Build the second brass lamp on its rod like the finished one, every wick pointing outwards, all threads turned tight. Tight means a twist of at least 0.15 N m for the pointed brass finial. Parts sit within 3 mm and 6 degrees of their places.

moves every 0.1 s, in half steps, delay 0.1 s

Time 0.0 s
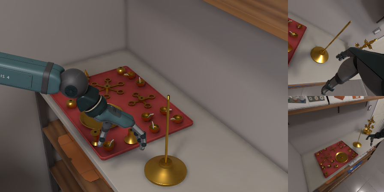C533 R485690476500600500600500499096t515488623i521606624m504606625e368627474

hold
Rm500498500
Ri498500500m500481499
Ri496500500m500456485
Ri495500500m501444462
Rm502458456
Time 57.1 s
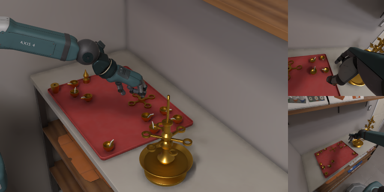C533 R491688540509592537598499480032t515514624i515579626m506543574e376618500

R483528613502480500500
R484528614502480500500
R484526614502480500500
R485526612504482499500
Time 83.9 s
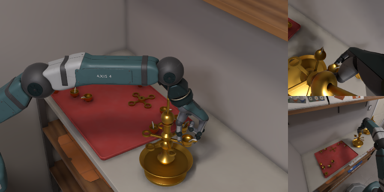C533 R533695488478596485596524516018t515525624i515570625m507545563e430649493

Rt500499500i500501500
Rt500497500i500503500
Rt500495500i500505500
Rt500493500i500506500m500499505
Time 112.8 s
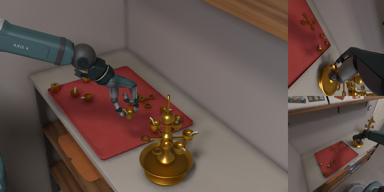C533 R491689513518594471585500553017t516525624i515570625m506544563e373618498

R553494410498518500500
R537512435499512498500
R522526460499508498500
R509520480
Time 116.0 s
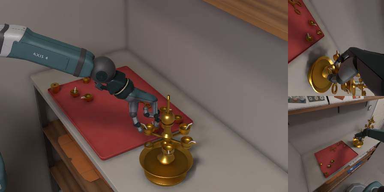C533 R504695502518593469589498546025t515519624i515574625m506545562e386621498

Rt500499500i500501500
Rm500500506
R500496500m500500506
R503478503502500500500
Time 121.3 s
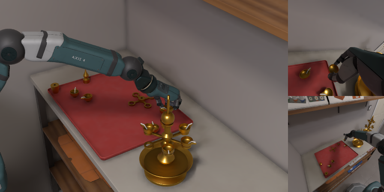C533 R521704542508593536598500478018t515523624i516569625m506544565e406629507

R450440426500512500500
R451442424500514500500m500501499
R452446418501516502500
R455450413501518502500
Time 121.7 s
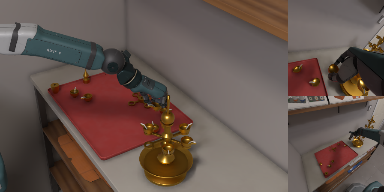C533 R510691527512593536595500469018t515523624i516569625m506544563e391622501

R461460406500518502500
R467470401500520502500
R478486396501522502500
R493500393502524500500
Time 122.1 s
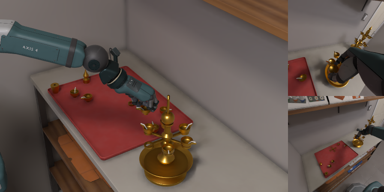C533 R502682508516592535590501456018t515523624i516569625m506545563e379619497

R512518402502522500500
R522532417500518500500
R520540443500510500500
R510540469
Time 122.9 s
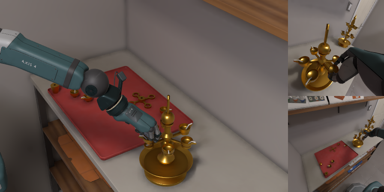C533 R505691485522592533580502441018t515523624i516569625m506545563e384620494

R500502500498498501500
R500506500497496503500
R500510500
R500512500
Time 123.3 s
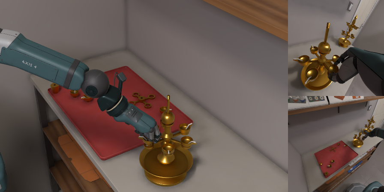C533 R504692485520593532581502442018t515523624i516569625m506545563e384620494

R500512500
R500510502
R496506509500498500500
R491502518500496500500
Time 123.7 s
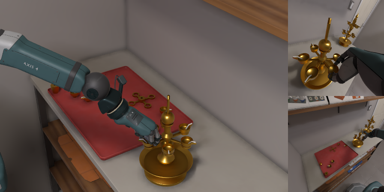C533 R504694485520593532581503442018t515523624i516569625m506545563e385620494

R490500524500494500500
R491500527500494500500
R495500528500494500500
R498498524
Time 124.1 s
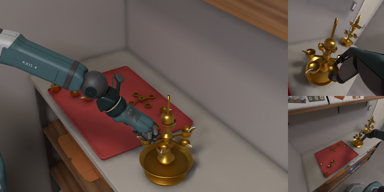C533 R503694489519593532583502445018t515524624i515569625m506545563e383620495

R498498516500498500500
hold
hold
hold
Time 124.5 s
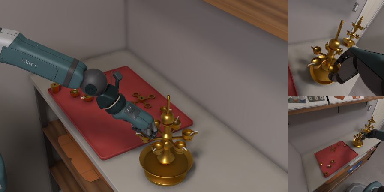C533 R502694492518593533585502447018t515524624i515569625m506545563e383620495

R501500506500498500500
R502500511498496500500t501507499i501494499
Rt500502500i500498500
Rt500499500i500501500
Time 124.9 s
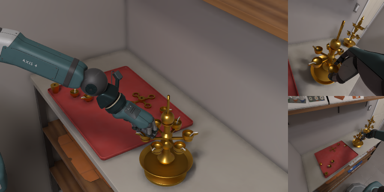C533 R502694494518593532585502448018t515524624i516569625m506545563e383620496

Rt500497500i500503500
Rt500495500i500505500
Ri500504500
Ri500503500m500499504
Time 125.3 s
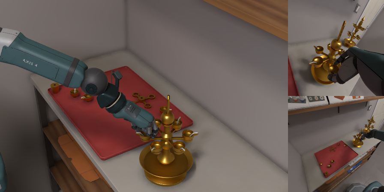C533 R502694494518593532586502448023t515521624i515572625m506545563e383620496

Ri500502500m500499506
R498496501m500500506
R495480505500498502500m500500506
R488466514t501502500i500499500m500500506
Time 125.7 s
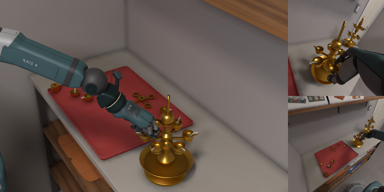C533 R502694494518593532586502448027t515518624i515575625m506544568e382620496

R473468533500494498500t501501500
R459482556500490498500t500501500
R460498579502486499500
R471514594502482499500
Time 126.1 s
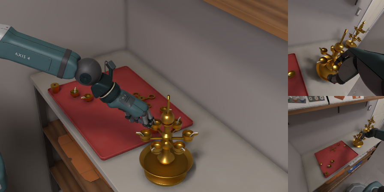C533 R497688501517593533588501452025t515519624i515575625m506544574e376618497

R485524603502480499500
R495528606502480499500
R503532606502480500500
R507534607502480500500
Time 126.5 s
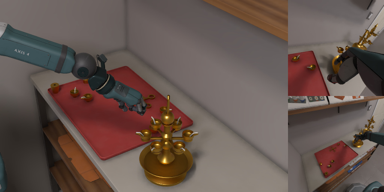C533 R493692521513592537594501465025t515519624i515575625m506544574e374618498

R509534607502480499500
R509534607502482499500
R509536605504484499500
R511538606504484499500
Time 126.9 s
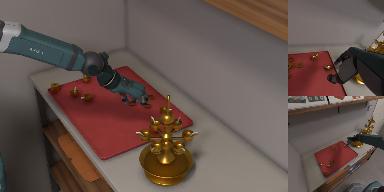C533 R494701545507592539598501480025t515519624i515575625m506544574e385620504

R511538606502484499500
R512536604502484499500
R512536604504486499500
R512536604504486499500
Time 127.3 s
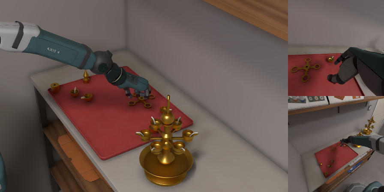C533 R496707564503591541600501491025t515519624i515575625m506544574e393624510

R512536604502486499500
R512536596502488499500
R508538570502492499500
R504534542502496499500
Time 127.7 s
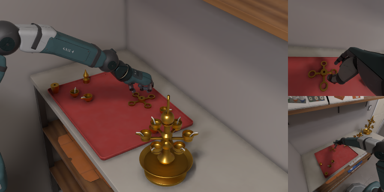C533 R499715586499590543600501501025t515519624i515575625m506544574e402630520

R501520521502498499500
hold
hold
hold
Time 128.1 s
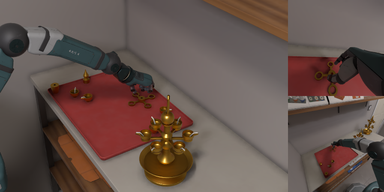C533 R499720592499590544600500503025t515519624i515575625m506544574e405633523

hold
R500514498
R500530498
R500536498
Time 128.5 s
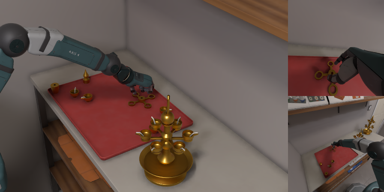C533 R499722591499590544600500503025t515519624i515575625m506544574e405633523

R500530500
R500520500
R500514500
R500508500
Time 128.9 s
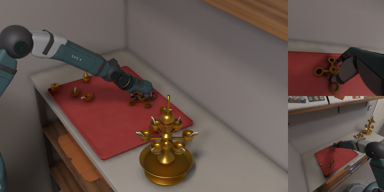C533 R499728591499590544600500503025t515519624i515575625m506544574e408635525

hold
hold
Rt500511500i500488500
hold
Rt500511500i500488500
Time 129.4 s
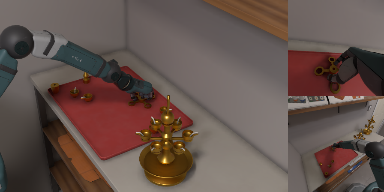C533 R499728591499590544600500503022t515521624i515572626m506544574e408635525

Rt500501500
Rt500502499i500495499
Rt501509497i502490496m500500498
Rt502516496i503486495m500500497
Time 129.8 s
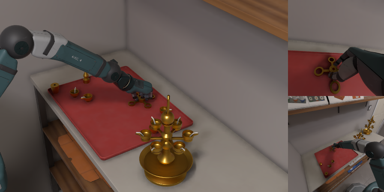C533 R499728591499590544600500503013t515526625i515564626m506544574e408635525

Rt501516496i502486495m500500497
R500496500t501516496i502485496m500500497
R500492500i502485495m500500497
R501478496m500500497
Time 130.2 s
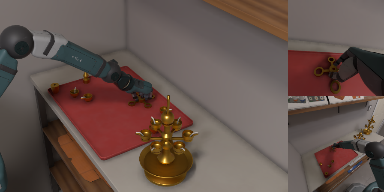C533 R499728591499590544600500503011t515528624i515563625m507544571e408635525

R500458490500502500500m500500497
R502440474500504500500
R505426454500508500500m500500497
R507422436500510500500
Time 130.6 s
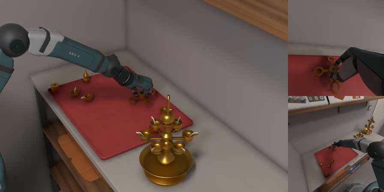C533 R500720589499590544600500502011t515527624i516563625m507544567e405632522

R510426424500512500500t502516495m500500497
R509430420500514500500
R509432420500514500500
R510430418500514500500t502515496m500501499
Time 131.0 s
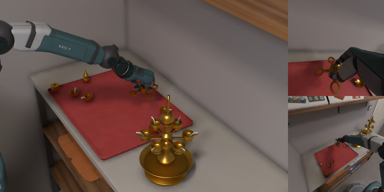C533 R502705574503590544600500493011t515528624i515563625m507544564e397626514

R512432418500514500500
R512432418500514500500
R512432418500514502500
R512432418500514502500
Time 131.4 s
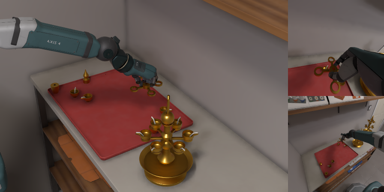C533 R504690557508590543598500482011t515528624i515563625m507545563e390622507

R510432416500516500500
R510432416500516500500
R512432417498516500500
R514434417498514500500
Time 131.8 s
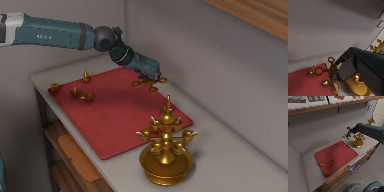C533 R506675539513590542596500470011t515528624i515563625m507545563e385620502

R512436417500516500500
R513438415500516500500
R518440412500516500500
R522448409500518500500
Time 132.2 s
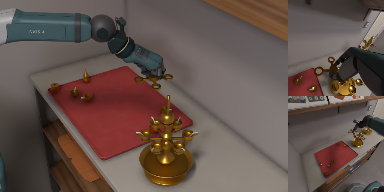C533 R509661522518590540591500459011t515528624i515563625m507545563e384620499

R525456405500518500500
R528468410500516500500
R529486416500514500500
R524506434500512500500
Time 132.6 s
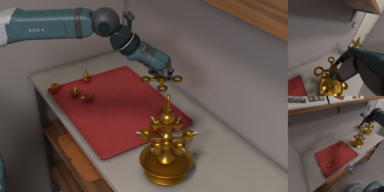C533 R514652503522590538585500448011t515528624i515563625m507545563e389621497

R514524458
R505524481499504498500
R502514492
hold
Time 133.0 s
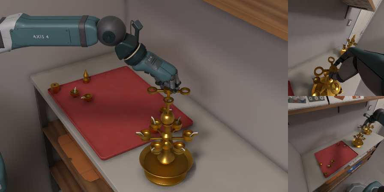C533 R518655493525590536582500443011t515528624i515563625m507545563e392622495

hold
hold
R498502500495496503500
R500506500493492504500
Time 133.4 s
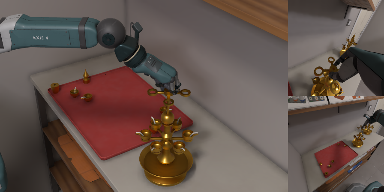C533 R518656493525590536582500443011t515528624i515563625m507545563e392622495

R502510500493494502500
R500510500
R498512501
R498518501500500500500
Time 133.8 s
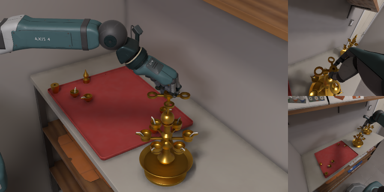C533 R518658493522592534584499446011t515528624i515563625m507545563e393623495

R500540500
R500556500
R500560500
R500548500t502512497i502489497
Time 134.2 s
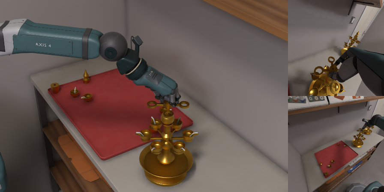C533 R518668493522592534584499446011t515528624i516563625m507545563e392622495

R500528500t501504499i501496499
R500510500t500499500i500501500
Rt500497500i500503500
Rt500495500i500505500
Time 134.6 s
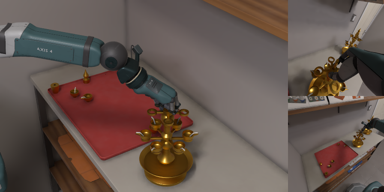C533 R518673493522592534584499446014t515527624i516565626m507545563e392622495

Rt500493500i500507500m500499505
Rt500496500m500498507
Rm500498508
Rm500500506
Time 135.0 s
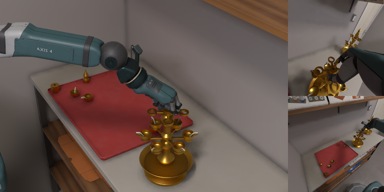C533 R518673493522592534584499446022t515521624i516572626m507543568e392622495

Rm500501504
hold
hold
R493478496m499500501
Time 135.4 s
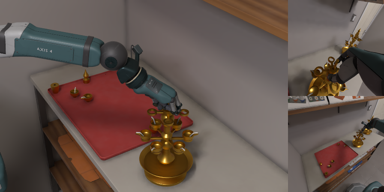C533 R518673493522592534584499446023t515521624i516573626m507544573e392622495

R481460495t500497500i499504500
R456462495498500500500
R434478500498498501500t500497500
R420492524497494503500i500501500
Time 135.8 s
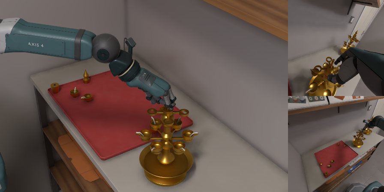C533 R512666492522592533584499446026t515519624i515576626m506544574e387621495

R418504550497488503500
R421514569495482503500
R427520579495480503500
R434526585497478503500
